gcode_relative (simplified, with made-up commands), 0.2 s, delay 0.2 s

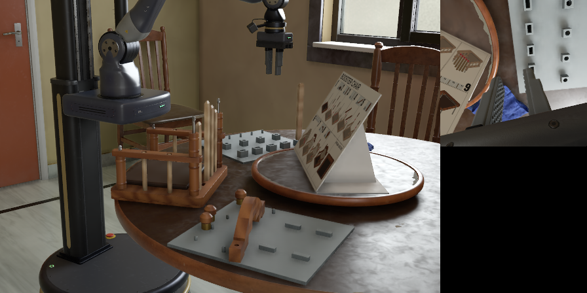R 608 111 290, 0 -1 -100, -98 21 -1, 26. Base. Camera 1407 -1475 535, -51 82 -27, 85 53 1

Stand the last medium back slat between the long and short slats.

G91 G1 X6.0 Y46.0 Z-2.2 A0.2 B-0.1 C-2.4 S25.8
